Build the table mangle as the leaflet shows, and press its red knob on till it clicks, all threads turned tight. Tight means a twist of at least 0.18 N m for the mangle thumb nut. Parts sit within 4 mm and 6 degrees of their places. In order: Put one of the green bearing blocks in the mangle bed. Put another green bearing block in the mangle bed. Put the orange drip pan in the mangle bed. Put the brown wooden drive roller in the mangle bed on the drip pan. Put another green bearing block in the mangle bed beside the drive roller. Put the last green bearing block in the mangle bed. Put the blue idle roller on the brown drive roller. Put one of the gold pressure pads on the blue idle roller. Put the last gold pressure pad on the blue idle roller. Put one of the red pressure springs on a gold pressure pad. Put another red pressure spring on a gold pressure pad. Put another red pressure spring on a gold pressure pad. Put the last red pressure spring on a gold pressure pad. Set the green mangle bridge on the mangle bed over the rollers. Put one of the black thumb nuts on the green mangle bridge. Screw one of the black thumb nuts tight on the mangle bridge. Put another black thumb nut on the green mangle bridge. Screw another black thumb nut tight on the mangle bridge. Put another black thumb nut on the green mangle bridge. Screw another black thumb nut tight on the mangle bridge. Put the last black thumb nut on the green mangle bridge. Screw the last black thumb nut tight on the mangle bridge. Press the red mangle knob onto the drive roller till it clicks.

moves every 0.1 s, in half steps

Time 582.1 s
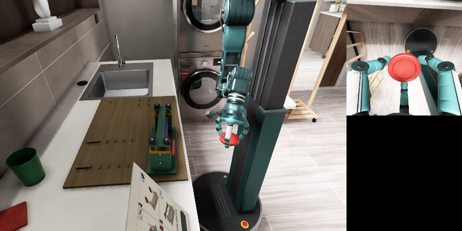C534 R553632411500600499538501592068t500458652i537521652m462522652e562613481

R502498501i460479481m539475480 B500500552
Ri460479481m539475480 B500500559
Ri460479481m539475480 B500500566
Ri460479481m539475480 B500500571
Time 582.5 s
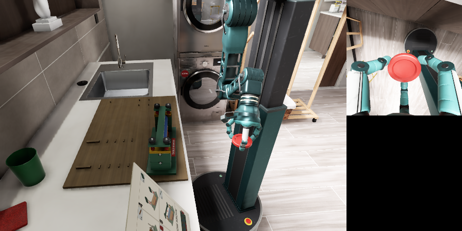C534 R565632407500600499522501598068t500458652i537521652m462522652e562613478

R501500499i460479481m539475480 B500500575
Ri460479481m539475480 B500500578
Ri460479481m539475480 B500500581
Ri460479481m539475480 B500500583
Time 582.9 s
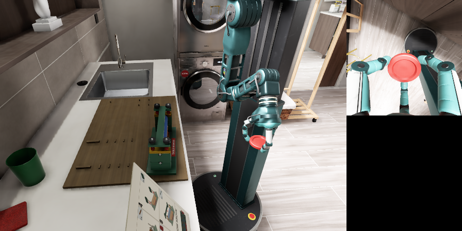C534 R582632405501600500499500600068t500458652i537521652m462522652e563613473

Ri460479481m539475480 B500500585
Ri460479481m539475480 B500500584
Ri460479481m539475480 B500500583
Ri460479481m539474480 B500500580
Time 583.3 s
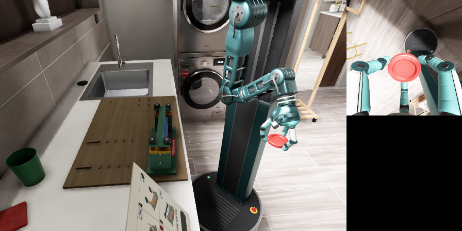C534 R600632408501600500475500597068t500458652i537521652m462522652e565613468

Ri460479480m539474479 B500500577
Ri460479480m539474479 B500500572
Ri460479481m539474480 B500500568
Ri460479481m539474480 B500500562
